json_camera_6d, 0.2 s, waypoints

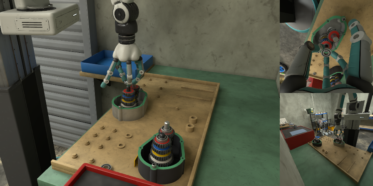R -44 -49 967, 1 89 46, 70 32 -64, 28, tips 0 -21 146, 90 -29 145, 13 18 147, -13 19 146, -96 -31 143. Base. Camera 527, 0 -90 -43
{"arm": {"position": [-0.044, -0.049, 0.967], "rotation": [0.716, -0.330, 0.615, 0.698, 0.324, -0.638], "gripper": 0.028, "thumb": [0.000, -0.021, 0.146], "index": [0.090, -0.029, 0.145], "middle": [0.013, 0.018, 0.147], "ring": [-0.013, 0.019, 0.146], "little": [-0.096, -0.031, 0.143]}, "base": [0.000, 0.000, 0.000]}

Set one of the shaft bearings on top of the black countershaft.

{"arm": {"position": [-0.044, -0.045, 0.969], "rotation": [0.717, -0.349, 0.603, 0.697, 0.338, -0.633], "gripper": 0.013, "thumb": [0.000, -0.015, 0.143], "index": [0.090, -0.029, 0.145], "middle": [0.009, 0.013, 0.144], "ring": [-0.009, 0.015, 0.143], "little": [-0.101, -0.033, 0.139]}, "base": [0.000, 0.000, 0.000]}
